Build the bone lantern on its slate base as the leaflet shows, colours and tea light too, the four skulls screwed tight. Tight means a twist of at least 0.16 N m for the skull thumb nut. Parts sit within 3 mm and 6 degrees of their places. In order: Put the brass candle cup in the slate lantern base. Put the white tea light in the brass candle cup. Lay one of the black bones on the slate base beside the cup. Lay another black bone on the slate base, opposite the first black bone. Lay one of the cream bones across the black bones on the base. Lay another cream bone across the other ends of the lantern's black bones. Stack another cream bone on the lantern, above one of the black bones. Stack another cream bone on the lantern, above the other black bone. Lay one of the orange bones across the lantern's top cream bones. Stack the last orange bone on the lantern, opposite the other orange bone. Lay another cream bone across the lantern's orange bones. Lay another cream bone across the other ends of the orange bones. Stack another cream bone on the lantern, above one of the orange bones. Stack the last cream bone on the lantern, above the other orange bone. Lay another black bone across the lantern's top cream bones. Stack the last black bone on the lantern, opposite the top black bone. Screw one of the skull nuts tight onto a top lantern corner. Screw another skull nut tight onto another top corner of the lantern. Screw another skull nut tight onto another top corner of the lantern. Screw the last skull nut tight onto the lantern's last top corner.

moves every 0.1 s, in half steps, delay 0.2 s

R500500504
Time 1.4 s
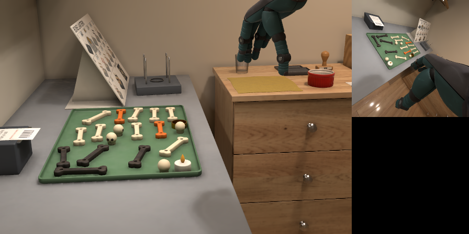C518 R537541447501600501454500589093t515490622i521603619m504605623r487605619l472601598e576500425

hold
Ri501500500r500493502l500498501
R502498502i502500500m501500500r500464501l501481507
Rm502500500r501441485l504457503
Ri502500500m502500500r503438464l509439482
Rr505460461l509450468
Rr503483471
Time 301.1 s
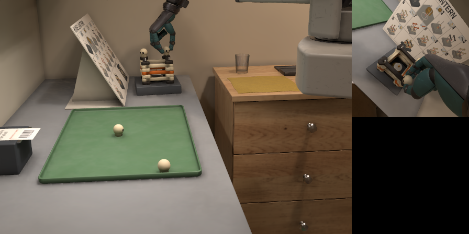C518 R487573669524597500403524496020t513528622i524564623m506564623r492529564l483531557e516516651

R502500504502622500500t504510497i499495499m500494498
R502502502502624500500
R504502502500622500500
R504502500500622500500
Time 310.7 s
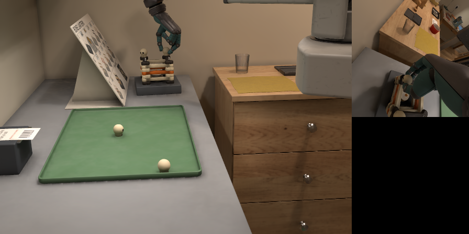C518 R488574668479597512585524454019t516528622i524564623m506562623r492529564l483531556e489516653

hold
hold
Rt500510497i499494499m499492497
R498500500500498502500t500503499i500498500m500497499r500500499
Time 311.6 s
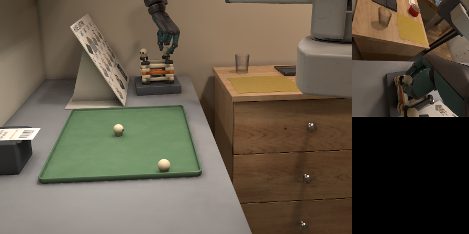C518 R488574668480597512583523450023t516527622i524566623m506564624r492529564l482531556e489516653

R500500506502378498500t500496500i499505500m500507499r500500503l500500502
R498500504502378498500t500497500i499505500m500509499r499501506l500500508
R498500504504378500500t500499500i499503500m500506499l500500510
R498500504504378502500m500502500l500501510
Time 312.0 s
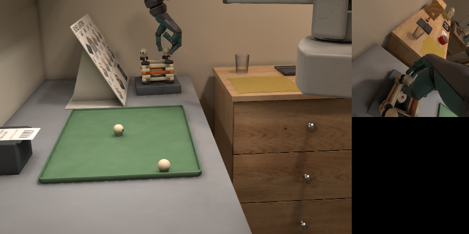C518 R488574669478597493593524528030t515524622i524570623m506569623r492529566l483531557e492516641

R496500504502378500500m500499500r500501503
R496500502502378500500r500501503l500502504
R496498500502378502500r500501503l500501502
R496498500502378502500r500501503l500501502
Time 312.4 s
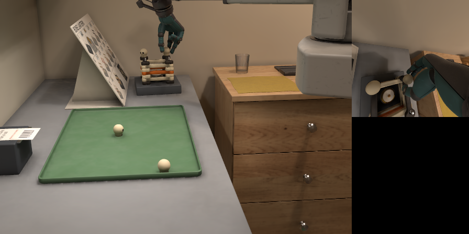C518 R487574669492597478536524590033t515523622i523572623m506572623r492530573l482532566e503517635

R494498500502380502500l500500502
R494500500502380502500r500500502
R496500498502380504500
R498500498500378502500l500500501
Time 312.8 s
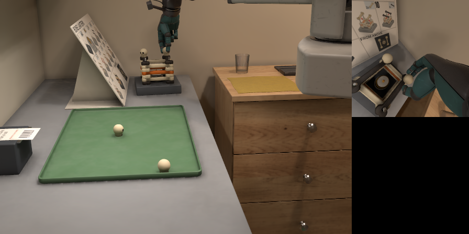C518 R487574668513597480452524585033t515523622i523572623m506572623r492532577l482532569e514516638

R496498498500376502500l500500502
R496498498498378502500
R498500496498378500500
R500500496498378500500
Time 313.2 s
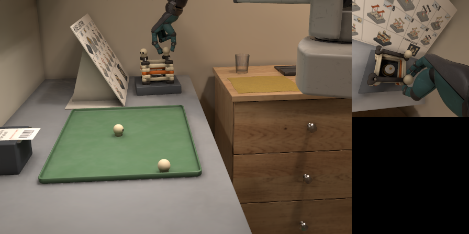C518 R487574668523597497404523516033t515523622i523572623m506572623r492531578l482532570e516516650

R500500496498378500500
R502500496498378500500
R502500496498378498500
R502500498500380498500
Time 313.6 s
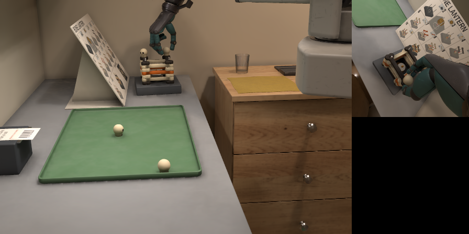C518 R487574668517597517428524435033t515523622i523572623m506572623r492531578l482532571e509516661

R502500498500378498500
R502500498500378498500
R504500500500386498500t500501500i500498500m500499500
R502498500498428496500t500504500i500495500m500495500
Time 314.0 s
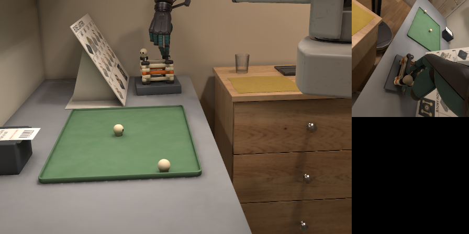C518 R487574668498597524506524403033t515523622i523572623m506572623r492531578l482532571e497516662

R500498500498474496500
R498500500500496498500t499504500i500495500m500495500
Rt499504500i500495500m500495500
Rt500499500i500495500m500495500
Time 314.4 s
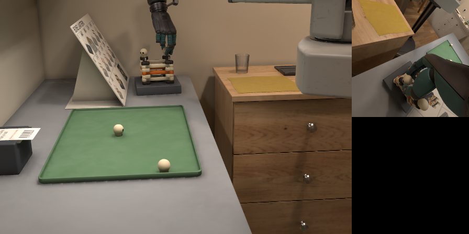C518 R487574668489597520546523414026t516526622i523567623m506567623r492531578l482532571e493516660

R500500500500502500500i500499500m500495500
Rt500502500i500498500m500499500
Rt500509498i500496499m500498499r500500498l501500499
Rt501513497i499493499m500496498r500499496l502499496
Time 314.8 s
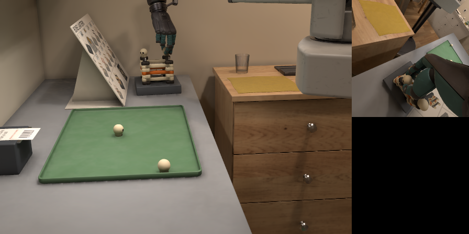C518 R488574668489597521546523414023t515526622i524565623m506563623r492531578l482532571e493516660

R498500500500508500500m500495498
R496500500500550500500i499492499m500494498r500499496l502499496
R494500500500594500500t501511497r500499496l502499496
R494500500498616500500t502512496m499493497r500499496l501499496
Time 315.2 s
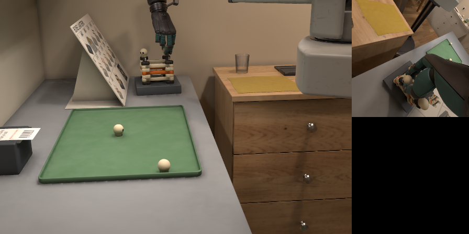C518 R487574668492597522533524409020t515528622i524564623m507563623r492530575l483531567e494516661

R494500502498622502500t502514496i498492498r500499496l501499496
R496500504498622502500t503516495i498491498m499492497r500499496l501500497
R496500504498622502500r500499496l501500497
R498500504500622502500r500499496
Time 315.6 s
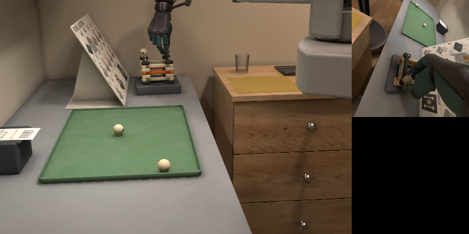C518 R487574668514597519443524422020t514528622i524564623m506563623r492529570l484530561e505517663

R498500504500622502500t504515495r500499496l500500498
R500500504500622502500
R502500504500624502500r500500496l500501499
R502500504500624502500
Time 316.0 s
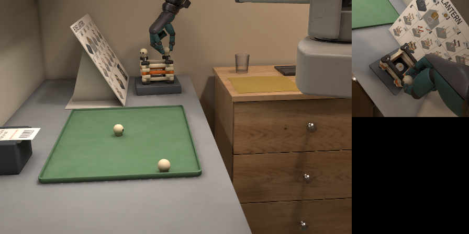C518 R487574669523597503404524485019t514529622i524563623m506563623r492528567l483530558e515517654

R504500502500624500500
R504500502500622500500
R504500500502622500500t505514496r500500497l500501500
R506500498502622500500
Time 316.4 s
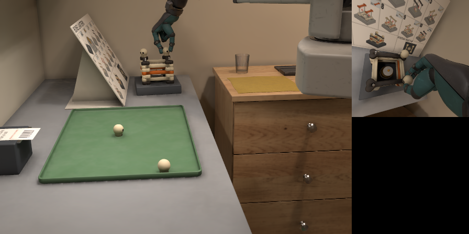C518 R487574669517597483429524566019t514529621i524564623m506563623r492528565l483531557e516517642

R504500498500624498500
R504500496498622498500
R504500496500622498500
R502500494500624498500
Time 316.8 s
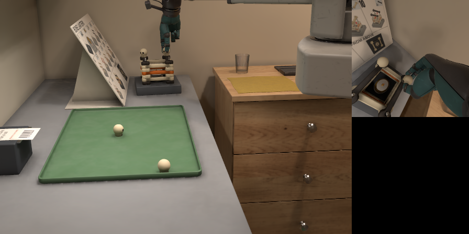C518 R488574669495597477517524596019t516529622i524564623m506563623r492528564l483531557e507516635

R502500494498622498500
R500500494498622498500
R500500494498622498500
R498500494498622498500t501514495i498489497
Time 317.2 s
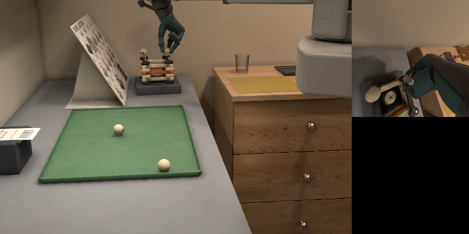C518 R488574669480597487580524555019t517529622i524564623m506563623r492528564l483531557e495516638

R496500494496622498500
R496500494496622500500
R496500494496612500500
R496500496496574498500
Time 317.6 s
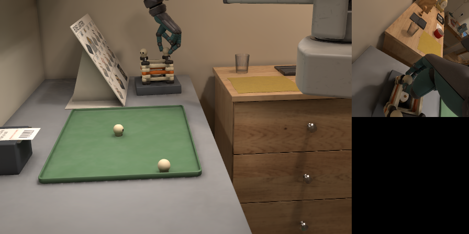C518 R488574668477597508593524472019t516529622i524564623m506563623r492528564l483531557e489517650

hold
hold
R498500500500500500500
hold
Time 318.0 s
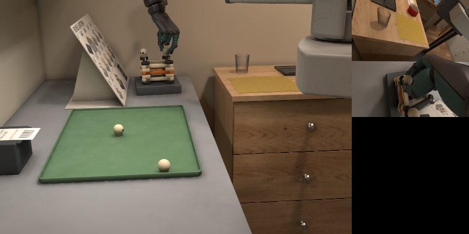C518 R488574668482597514579523443019t516529622i524564623m506562623r492528564l483531557e489517655

hold
Rt500511497i499492498m500495498
R498500500500498500500t500504499i500497499m500498499r500500499
Rt500499500i500501500m500501500r500499500
R500500500500490500500r499500500
R500500502500450500500t500499500i499501500m500501500r500501500
R500500504502406500500t500499500m500501500r500501500
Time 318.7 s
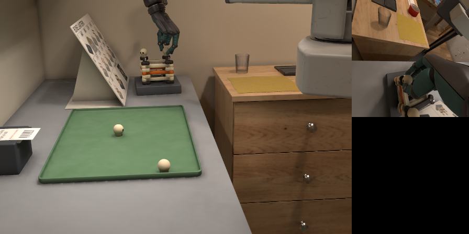C518 R488574668481597513580523445022t516527622i525565623m506564623r493528564l483531557e489517655

R500500504502384500500t500497500i500503500m500503500
R500500504502380500500t499496500i500505500m500507500r500500503l500500504
R498500504502378500500t499497500m500508500r500499506l500500505
R498500504502378500500m501505500r499501509l500500509
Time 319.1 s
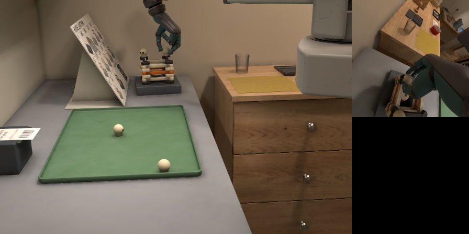C518 R488574668476597498597524506026t516526622i524568623m506566623r493529564l483531557e490517644

R498500504504378500500m501501500l500499507
R498500504504378500500l500501507
R496498502504378500500r500501503l500501505
R496498502502376502500r500501503
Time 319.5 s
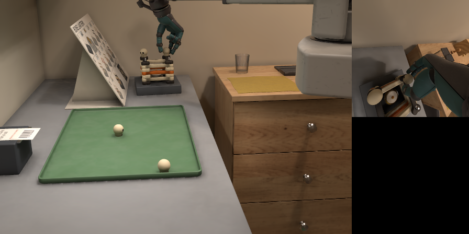C518 R487574669487597480556524580033t516523622i524572623m506572623r492529574l482531566e500517635

R496498502502378502500
R496500502502378502500r499501502l500501502
R496500500502380502500
R496498498502378502500
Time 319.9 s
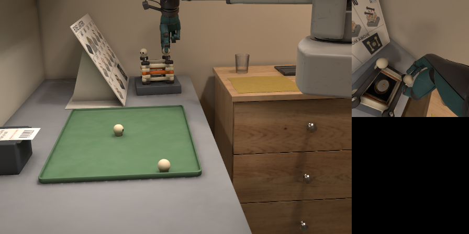C518 R487574669507597477472524593033t515523622i524572623m507572623r492531577l482532569e512517636

R496498498500378502500
R496500498500376502500
R498500498500378502500
R500498496498378500500
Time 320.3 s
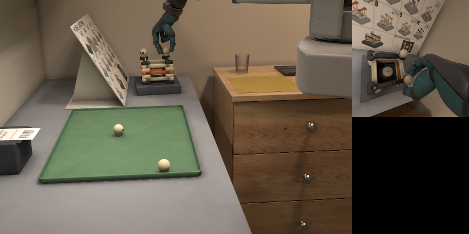C518 R487574668523597495406524526033t515523622i524572623m507572623r491531578l482532570e517517647

R500498496498378500500
R500500496498378500500
R500500498498378500500
R502500498500378500500
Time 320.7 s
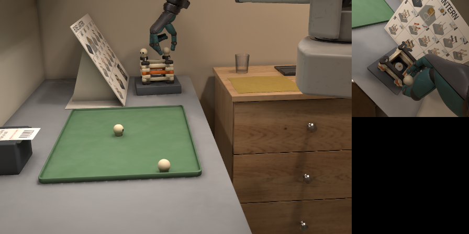C518 R487574668519597515421524443033t515523622i524572623m507572623r491531578l482532570e511517659

R504500498500376498500
R504500498500378498500
R502500500500380498500
R502500500500386496500t500501500i500497500m500498500
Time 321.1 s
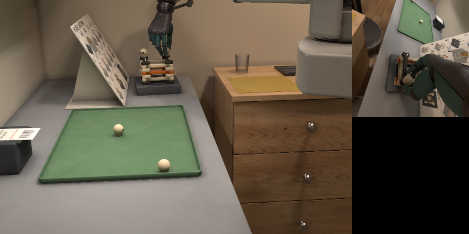C518 R487574668500597524495524403033t515523622i524572623m507572623r491531578l482532570e500517663

R500498500500426496500t500505500i500494500m500495500
R500498500m500495500
R500500500i500494500m500495500
Rt499504500i500494500m500495500
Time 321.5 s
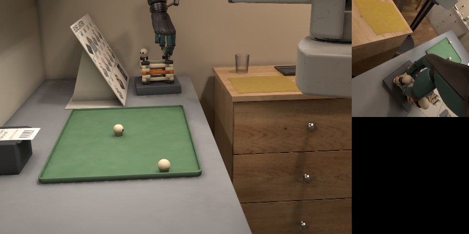C518 R487574668488597521546524415028t516526622i524568623m507569623r491531578l482532570e493516660

Rt500499500i500494499m500495500
Ri500499500m500494500
Rt500504499i499497500m500498499r500500499
R498500502500502500500t501512497i499494499m499497498r500499496l501499498
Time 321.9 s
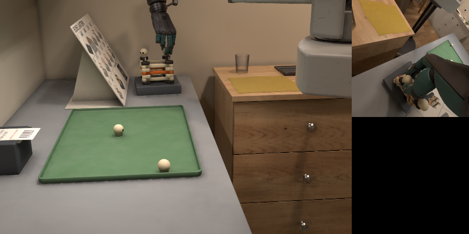C518 R487574668489597521546524414023t515526622i524565623m507563624r491531578l482532570e492517660

Rt501516495i498492498m499495497l502499496
R498500500500508500500t501512497i499493499m500495498r501499496
R498500500500548500500m500495498r501499496l502500496
R496500500498592500500r500499496l502499496
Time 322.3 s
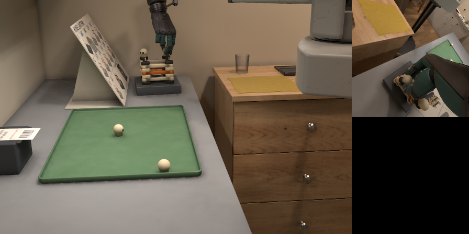C518 R487574668491597522540524412020t515528622i524564623m506563623r492530575l483531566e493517660

R494500500498616502500t502512497i499492499m500494498r500499496
R494500502498622502500t503513496m500493497r500499496l501499496
R496500502498622502500t503515495i498492498r500499496l501499496
R496500504498622502500r500499496
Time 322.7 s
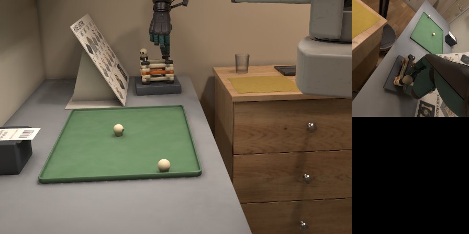C518 R487574668510597521461523411020t514528622i525563623m507563623r492529571l484530562e502517664

R498500504500622502500t504515495m499493497r500499496l500500498
R498498504500624502500r500499496
R500498504500624502500
R500500504500624502500t504514496i499491498r500500497l500501499
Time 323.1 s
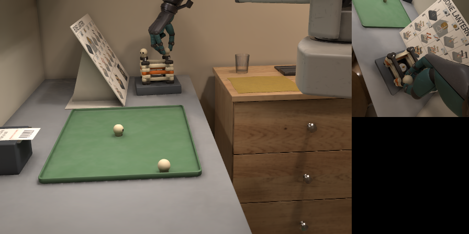C518 R487574669522597509410524464020t514529621i524564623m506564623r492528567l483530559e513517657

R502500502500622502500
R502500502500622500500
R504500502500622500500i498490498m500491497r500501498
R504500500502622500500
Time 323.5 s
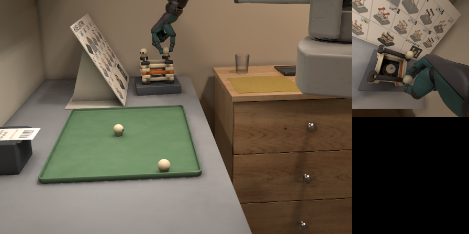C518 R487574669519597485422524557020t514529621i524564623m506564623r492528565l483531557e517517645

R504500498502622500500
R504500498500622500500
R504500496500622498500
R504500496498624498500
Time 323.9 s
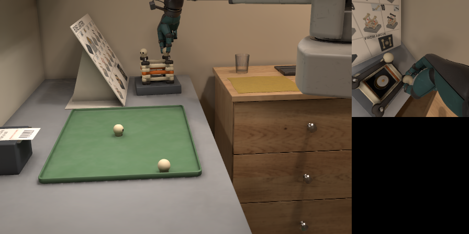C518 R488574669502597477484523596020t514529621i524564623m507564623r492529565l483531557e510517635

R502500494498624498500
R502500494498624498500
R500500494498622498500
R500500492498622498500
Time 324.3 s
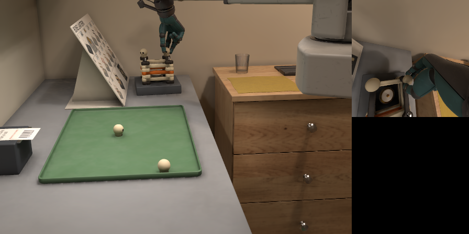C518 R488574669481597485573524563020t515529622i524564623m507564623r492529565l483531557e498517637

R498500492498622498500
R496500494496624498500
R496500494496622498500
R496500494496614500500
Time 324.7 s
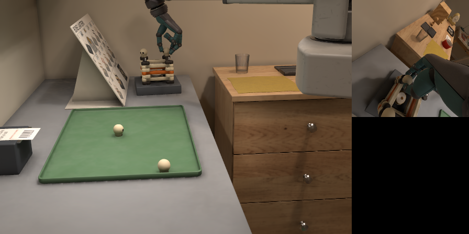C518 R488574668477597505595524482020t515529622i524564623m507563623r492529565l483531557e489517647

R496500496496572500500
R498500500498528500500
R498500500
hold
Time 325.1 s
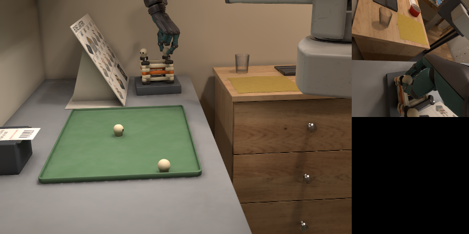C518 R488574668481597514579524444020t515528622i524563623m507563623r492529565l483531557e489517655

Rt503511497i499493499m499495498
R498500500498498500500t501504499i500498499m500498499
Rt500499500i500501500m500501500r500500499
R498500500500498500500r500499500
R498500500500490500500t500499500i499501500m500501500r499500500
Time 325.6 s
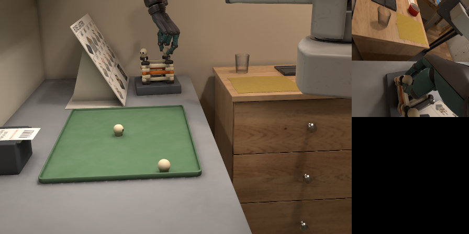C518 R488574668481597513579523444022t515527622i524565623m506564623r492529565l483531557e489517655

R500500502500452500500t500499500m500501500r500501500
R500502504502410500500t500497500i500504500m500503500r500501500
R500502504502388500500t500495500i500507500m500507500r500500503l500500503
R500500504502380498500t500497500i500508499m500507500r500499505l500500505
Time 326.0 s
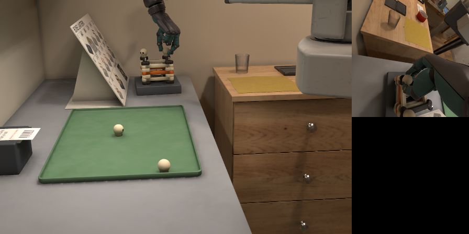C518 R487574668477597506593524473025t515526622i524567623m506566623r492529565l483531557e489517650

R500500504504378498500t500499500i500504500m500504500r499499506l499501510
R498500504504382500500i500500499r499502508l499501506
R498498504502380500500i500498500
R498498504502380500500r500502504l500501502
